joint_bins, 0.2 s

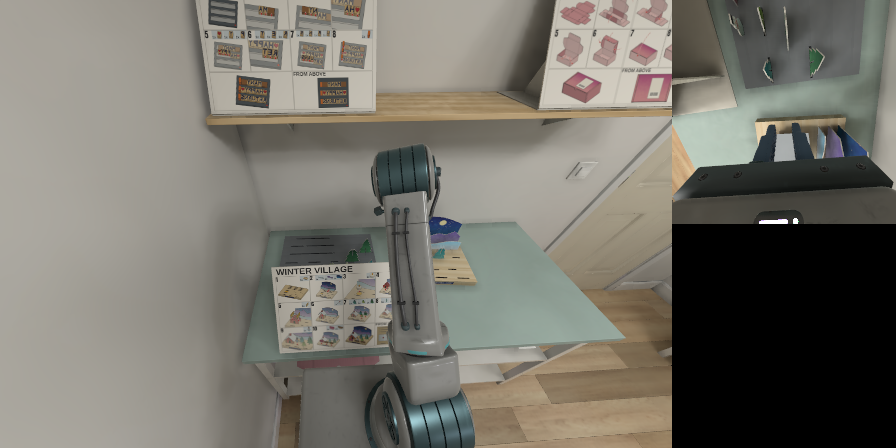R joints -6 41 -26 97 25 47 62, 584 -112 168, 0 1 -100, 100 -5 0, 22. Torso joints 593. Base. Head -3 43. Camera 6 146 810, 73 -4 -68, -5 -100 0

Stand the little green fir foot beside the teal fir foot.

110 125 129 138 129 120 143 51 128 128 128 128 128 128
